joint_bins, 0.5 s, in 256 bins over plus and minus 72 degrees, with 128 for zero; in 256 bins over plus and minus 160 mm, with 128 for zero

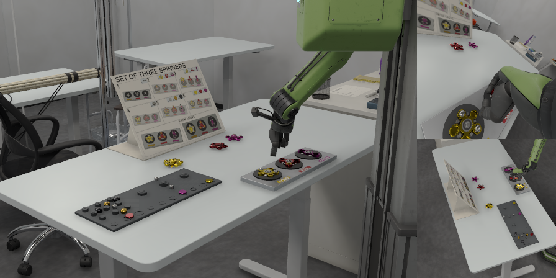R joints -48 48 91 -56 135, 114 -554 63, 10 -3 -100, -17 -99 1, 7, tips 17 31 106, 18 62 108, 6 44 73, -10 40 66. Torso joints 907. Camera 283 1114 668, 2 -95 -32, -100 -2 0

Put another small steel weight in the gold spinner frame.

156 121 127 128 65 21 128 128 128 128 128 128 128 128 129 128 128 128 128
